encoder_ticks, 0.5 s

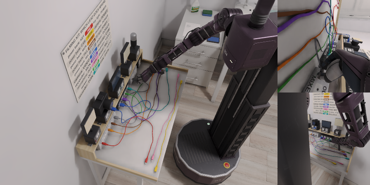R joints 9 38 -34 66 -13 3 -10, 511 -302 819, 69 -39 -60, 50 87 0, 12, tips 12 22 104, 12 57 106, 6 36 62, -8 34 56, -18 33 49. Torso joints 825. Base. Camera 717 762 2048, -12 -61 -78, -98 20 0
2151,2478,1659,2799,1895,2086,1929,12,12,22,104,12,57,106,6,36,62,-8,34,56,-18,33,49,825,0,0,2048

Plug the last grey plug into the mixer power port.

2151,2478,1659,2799,1895,2086,1929,0,13,30,104,14,46,105,5,36,61,-8,34,56,-17,32,50,825,0,0,2048
